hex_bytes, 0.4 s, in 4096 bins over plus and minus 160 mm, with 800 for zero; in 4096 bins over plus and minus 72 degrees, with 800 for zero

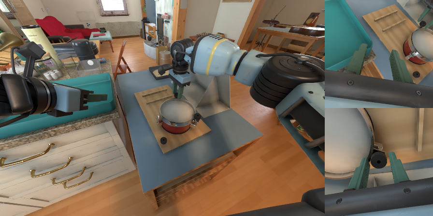R 76 337 459, -1 100 0, -46 0 89, 37. L -206 207 272, 26 58 77, 95 0 -32, 43. Base. Head -8 44. Camera 456, 0 69 72, 100 0 0

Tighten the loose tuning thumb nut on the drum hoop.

7FF7FE7F78027FF683FFF8008008008008008009B2800800800800800
